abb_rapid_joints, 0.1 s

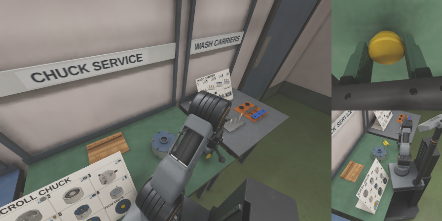R joints 101 38 114 -1 28 -72, -16 -401 48, 0 1 -100, 46 89 0, 46. Torso joints 578. Base. Head -59 41. Camera -17 94 765, 39 -65 -65, -86 -51 0
MoveAbsJ [100.5,37.9,114.3,-0.6,28.1,-72.5], vmax, fine, tool0;
g_MoveTo 45.9;
Set_torso [578.5];
Set_base [0.0,0.0,0.0];
Set_head [-59.3,40.8];

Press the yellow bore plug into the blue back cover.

MoveAbsJ [99.1,36.5,115.6,-0.6,28.2,-71.0], vmax, fine, tool0;
g_MoveTo 36.3;
